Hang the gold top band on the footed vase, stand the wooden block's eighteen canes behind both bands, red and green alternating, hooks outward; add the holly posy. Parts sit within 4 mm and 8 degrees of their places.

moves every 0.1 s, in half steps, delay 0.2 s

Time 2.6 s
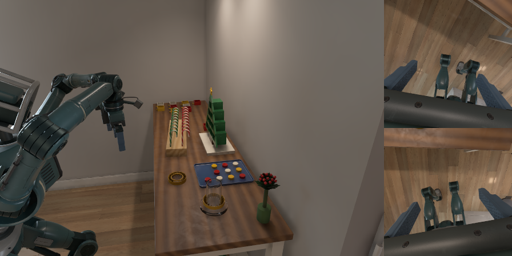C523 R433603452499600500541500409110e413561381 L399612520500600499540499408110e336571560

hold
R500498500 L500498500
R500490500e500490500 L500490500e500490500
R500478500e500478500 L500478500e500478500
R500468500e500466500 L500468500e500466500
R500460500e500460500 L500460500e500460500
R500452500e499456501 L500452500e500456500
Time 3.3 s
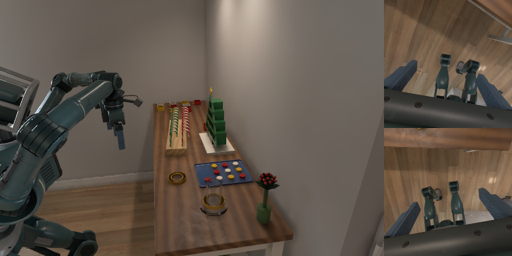C523 R433599452499600500541500409110e413557381 L399609520500600499540499408110e336567560

R500446500e499454501 L500446500e500454497
R500448500e499456501 L500448500e500454497
R500456500e500458500 L500456500e500458500
R500460500e500458500 L500460500e501460501
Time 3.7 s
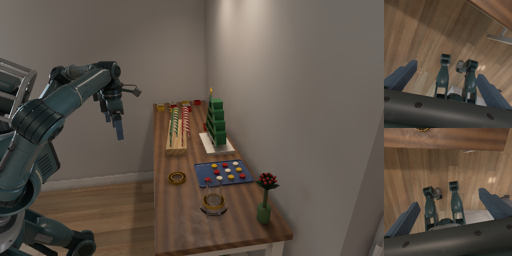C523 R433589452499600500541500409110e412547381 L399599520500600499540499408110e336557559

R500460500e500458500 L500460500e500458500
R500460500e500458500 L500460500e500458500
R500458500e500458500 L500458500e500458500
R500458500e500458500 L500458500e500458500
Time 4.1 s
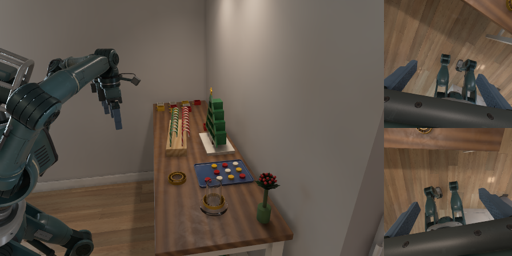C523 R433580452499600500541500409110e412539381 L399590520500600499540499408110e336549559

R500456500e500458500 L500458500e500458500
R500458500e500458500 L500460500e500458500
R500458500e500458500 L500458500e500458500
R500462500e501458499 L500460500e500458500
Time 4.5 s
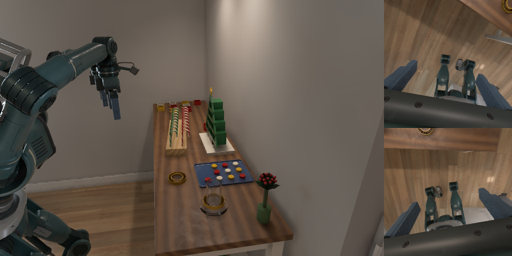C523 R433571452499600500541500409110e412530381 L399581520500600499540499408110e336540559

R500460500e501458499 L500458500e500458500
R500458500e500458500 L500458500e500458500
R500458500e500458500 L500460500e500458500
R500458500e500458500 L500460500e500458500
